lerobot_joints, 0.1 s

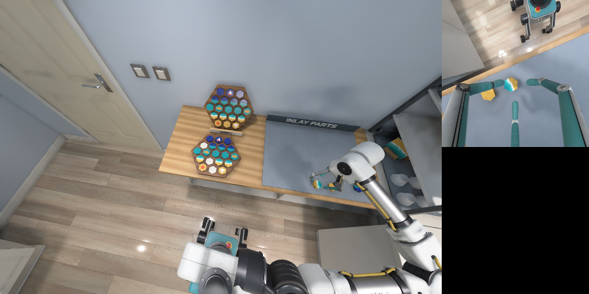R joints 125 75 -105 119 103 -98 3, 490 -396 75, 0 1 -100, 75 66 0, 58, tips 0 -35 199, 31 18 200, -31 17 199. Torso joints 272. Base. Camera 129 7 879, 46 13 -88, 26 -97 -1
{"j1.pos": 124.7, "j2.pos": 75.2, "j3.pos": -104.9, "j4.pos": 119.4, "j5.pos": 102.7, "j6.pos": -97.6, "j7.pos": 2.7, "grip.pos": 33, "thumb_x.pos": 0.0, "thumb_y.pos": -34.7, "thumb_z.pos": 199.0, "index_x.pos": 30.8, "index_y.pos": 17.5, "index_z.pos": 199.7, "middle_x.pos": -30.8, "middle_y.pos": 17.3, "middle_z.pos": 199.3, "t1.pos": 272.1, "forward.pos": 0.0, "left.pos": 0.0, "turn_left.pos": 0.0}

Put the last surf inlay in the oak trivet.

{"j1.pos": 123.8, "j2.pos": 76.1, "j3.pos": -105.0, "j4.pos": 118.8, "j5.pos": 101.4, "j6.pos": -97.6, "j7.pos": 1.6, "grip.pos": 33, "thumb_x.pos": 0.0, "thumb_y.pos": -34.6, "thumb_z.pos": 199.0, "index_x.pos": 31.0, "index_y.pos": 17.6, "index_z.pos": 199.7, "middle_x.pos": -31.1, "middle_y.pos": 17.4, "middle_z.pos": 199.3, "t1.pos": 272.1, "forward.pos": 0.1, "left.pos": -0.2, "turn_left.pos": 0.0}
